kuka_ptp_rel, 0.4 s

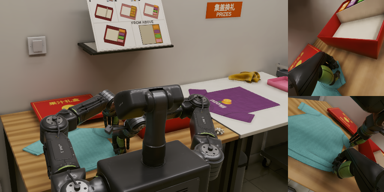R joints 102 35 -85 132 68 -96 95, 390 -77 15, 0 0 -100, 100 1 0, 0, tips 16 44 122, 21 57 125, 4 56 124, -12 52 122, -27 55 110. L joints 100 -2 -92 63 79 -62 38, 570 -140 18, -1 0 -100, -84 54 1, 11, tips 16 -39 120, 20 -63 123, 4 -67 124, -12 -67 122, -27 -69 110. Torso joints 243. Base. Camera -644 434 731, 80 -47 -37, -50 -87 4

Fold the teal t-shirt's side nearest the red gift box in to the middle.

L: PTP_REL {A1 -0.03, A2 -0.17, A3 0.02, A4 -0.24, A5 0.00, A6 0.01, A7 -0.09}
L: GRIP(19.3)
L: SET_thumb({thumb_x -1.2, thumb_y 11.7, thumb_z 4.5})
L: SET_index({index_x 0.3, index_y -1.6, index_z 2.8})
L: SET_middle({middle_x 0.0, middle_y 2.2, middle_z 1.4})
L: SET_ring({ring_x 0.0, ring_y 1.5, ring_z 0.0})
L: SET_little({little_x -0.1, little_y 2.1, little_z 0.0})
